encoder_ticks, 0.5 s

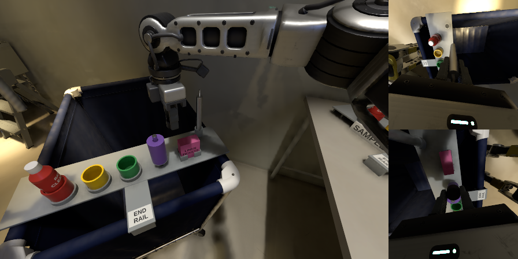R joints 106 -1 -99 70 -72 87 -46, 458 61 218, 0 0 -100, -90 -43 1, 30. L joints 135 54 -112 64 -73 115 -76, 446 431 409, 0 0 -100, 100 9 0, 21. Torso joints 457. Base. Head 0 42. Camera 124 0 486, 74 0 -67, 0 -100 0
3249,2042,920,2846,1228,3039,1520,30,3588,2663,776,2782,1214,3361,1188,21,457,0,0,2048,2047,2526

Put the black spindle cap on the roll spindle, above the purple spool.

3248,2045,920,2849,1228,3038,1520,0,3586,2659,776,2777,1215,3361,1188,0,457,0,0,2119,2047,2526
